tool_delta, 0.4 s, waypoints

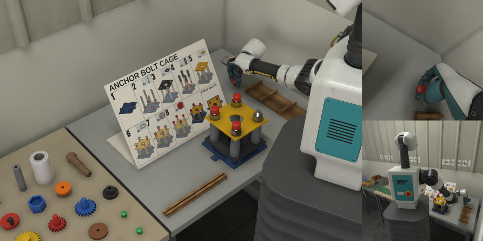R 184 1210 1618, 0 100 0, -38 0 93, 21, tips 13 21 126, 20 56 125, 5 58 123, -10 41 66, -21 39 60. Base. Camera 1237, -1 66 75, 100 2 0

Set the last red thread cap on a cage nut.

R532448450500500500485t501513497i500499499m500497498r500500500l500500500 B500499500
